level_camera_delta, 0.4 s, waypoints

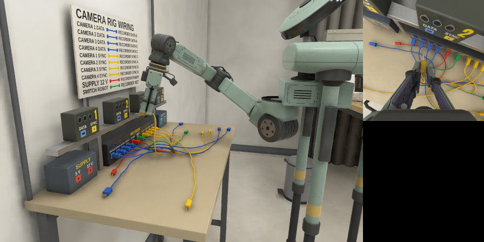R -132 181 953, -27 96 -3, -8 1 100, 13. Base. Camera 381, 0 23 97, 100 0 0

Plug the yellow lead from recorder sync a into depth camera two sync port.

R474513539501533500487 B499500500
